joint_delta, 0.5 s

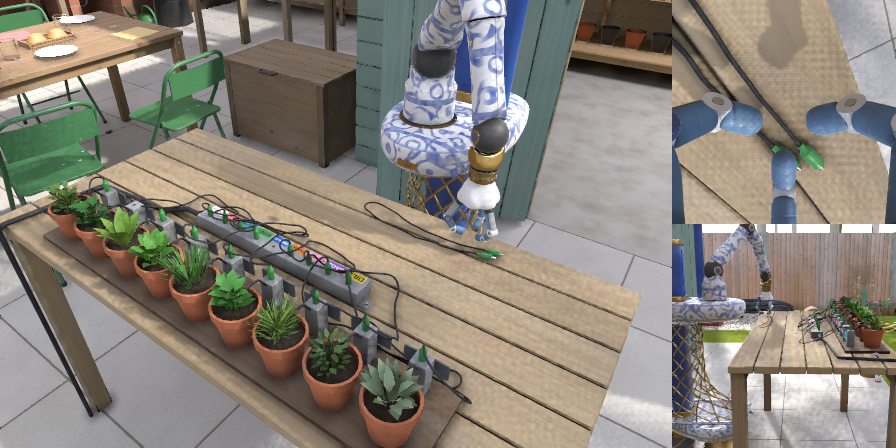R joints -41 37 6 121 -10 22 -68, 333 278 34, 1 0 -100, -54 84 0, 33, tips 0 -24 132, 21 12 133, -21 12 133. Torso joints 565. Base. Camera 1261 597 736, -64 -50 -58, -60 80 -1

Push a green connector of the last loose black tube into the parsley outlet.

R504509503484499506495490t500505500i496497500m505497500 B500500500
